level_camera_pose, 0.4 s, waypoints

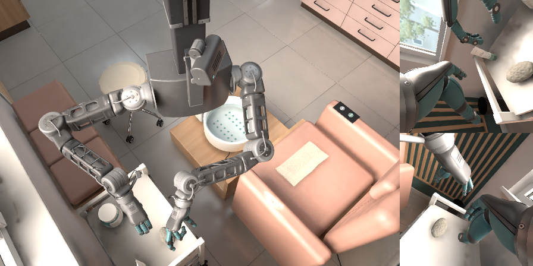R -226 1201 274, 10 98 -15, 53 -18 -83, 40, tips 15 19 124, 20 74 126, 4 75 125, -13 75 122. L -76 1198 222, 34 82 -47, 70 12 71, 96, tips 15 12 123, 23 -105 125, 6 -106 125, -10 -40 67. Base. Camera 1796, -1 87 49, 100 1 0
R444800319510598485553482417040t500500500i500500500m500500500r500500500 L481799305534582453570512571096t500500500i500500500m500500500r500500500 B500500500

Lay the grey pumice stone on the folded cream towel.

R444800319510598485553482417041i501500500m499500500 L481800305534582454569512571096i500499500 B491496444
